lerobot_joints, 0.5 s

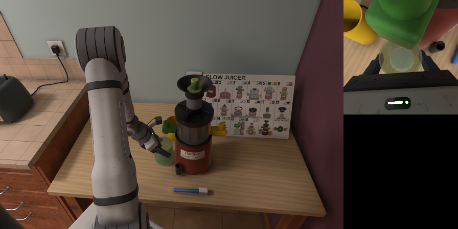R joints -40 34 130 -82 34 152, 469 179 81, 47 -32 -82, -57 -82 0, 83. Torso joints 509. Base. Camera -56 -226 816, 64 43 -64, 53 -85 -4
{"j1.pos": -39.6, "j2.pos": 33.9, "j3.pos": 130.0, "j4.pos": -82.3, "j5.pos": 33.6, "j6.pos": 151.6, "grip.pos": 76, "t1.pos": 509.0, "forward.pos": 0.0, "left.pos": 0.0, "turn_left.pos": 0.0}

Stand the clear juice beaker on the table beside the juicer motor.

{"j1.pos": -39.7, "j2.pos": 35.2, "j3.pos": 129.6, "j4.pos": -82.9, "j5.pos": 33.8, "j6.pos": 152.3, "grip.pos": 71, "t1.pos": 509.0, "forward.pos": 0.1, "left.pos": 0.0, "turn_left.pos": 0.0}
